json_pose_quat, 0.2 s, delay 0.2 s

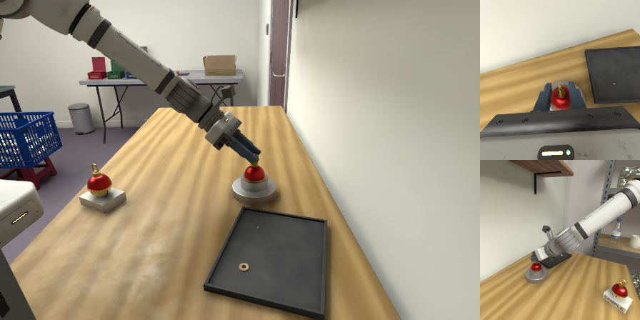R 742 265 981, 77 -8 -63, -11 -99 0, 30. Camera 803 -369 1272, -13 89 -43, 99 14 -1
{"arm": {"position": [0.742, 0.265, 0.981], "rotation": [0.022, 0.901, -0.051, 0.430], "gripper": 0.030}}

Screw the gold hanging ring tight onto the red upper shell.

{"arm": {"position": [0.743, 0.265, 1.000], "rotation": [0.036, 0.903, -0.058, 0.425]}}
